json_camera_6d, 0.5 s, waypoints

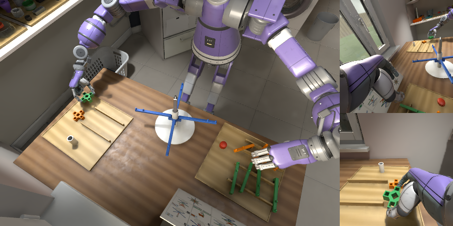R -439 -87 1029, 37 77 52, -73 59 -35, 40, tips 15 8 124, 15 82 125, 7 44 63, -10 42 56. L 297 131 617, -16 32 93, 96 -19 22, 45, tips 15 -17 124, 21 -77 125, 4 -77 125, -12 -78 122. Base. Camera 918, -1 -51 -86
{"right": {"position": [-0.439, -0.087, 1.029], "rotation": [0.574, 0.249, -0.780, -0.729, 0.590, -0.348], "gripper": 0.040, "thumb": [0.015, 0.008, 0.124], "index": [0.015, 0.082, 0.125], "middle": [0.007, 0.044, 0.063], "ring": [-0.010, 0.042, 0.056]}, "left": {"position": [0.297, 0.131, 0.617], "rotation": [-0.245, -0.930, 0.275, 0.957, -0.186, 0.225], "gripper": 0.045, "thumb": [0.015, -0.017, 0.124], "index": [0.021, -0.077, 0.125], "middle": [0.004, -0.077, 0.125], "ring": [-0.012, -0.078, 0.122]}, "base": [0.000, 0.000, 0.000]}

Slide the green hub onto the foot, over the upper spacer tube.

{"right": {"position": [-0.326, -0.088, 0.949], "rotation": [0.807, -0.100, -0.582, -0.252, 0.834, -0.492], "gripper": 0.025, "thumb": [0.016, 0.024, 0.123], "index": [0.016, 0.067, 0.124], "middle": [0.007, 0.045, 0.062], "ring": [-0.010, 0.042, 0.056]}, "left": {"position": [0.297, 0.131, 0.617], "rotation": [-0.245, -0.930, 0.275, 0.957, -0.186, 0.225], "gripper": 0.045, "thumb": [0.015, -0.016, 0.124], "index": [0.021, -0.076, 0.125], "middle": [0.004, -0.077, 0.125], "ring": [-0.012, -0.077, 0.122]}, "base": [0.000, 0.000, 0.000]}
